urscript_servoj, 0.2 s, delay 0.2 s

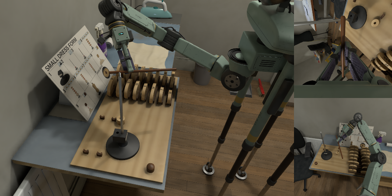R joints 31 99 -57 71 -44 106 41, 694 170 288, -38 61 -70, 23 -67 -71, 9. Torso joints 602. Base. Camera 590 875 756, 3 -76 -65, -100 -8 4
servoj([0.5391, 1.7326, -0.9920, 1.2455, -0.7738, 1.8545, 0.7237])
rq_move(236)
set_torso([0.602])
set_base([0.000, 0.000, 0.0000])

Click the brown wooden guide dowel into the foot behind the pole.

servoj([0.4363, 1.6506, -0.8799, 1.1748, -0.7785, 1.8768, 0.3295])
rq_move(254)
